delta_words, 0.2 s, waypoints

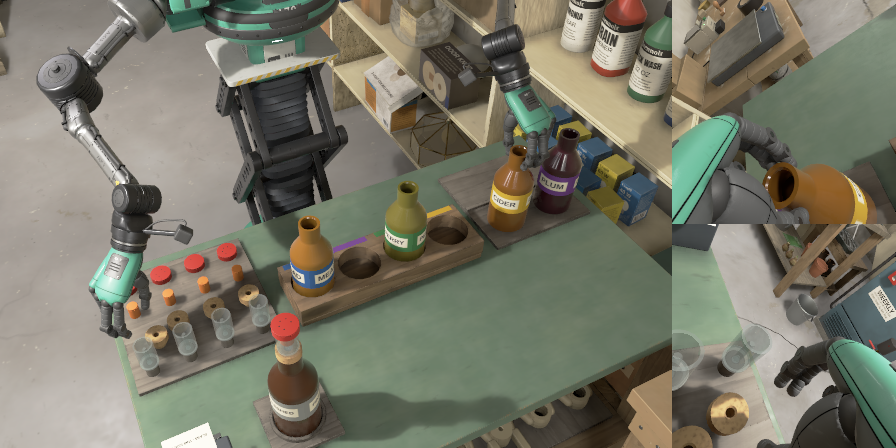R -389 960 719, -1 100 0, -41 0 -91, 48, tips 15 15 124, 24 79 125, 6 78 125, -10 40 66, -22 39 60. L 334 858 1017, -1 100 -1, -55 0 84, 33, tips 15 -22 125, 24 -70 126, 6 -70 126, -10 -40 66, -21 -39 59. Base. Camera 1043, -2 71 70, 100 3 0

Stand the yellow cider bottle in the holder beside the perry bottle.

R right 0 open 1t500500500i500500500m500500500r500501500l500500500 L left 1 close 17t502479494i499511497m500509496r500500497l500500497 B500500500
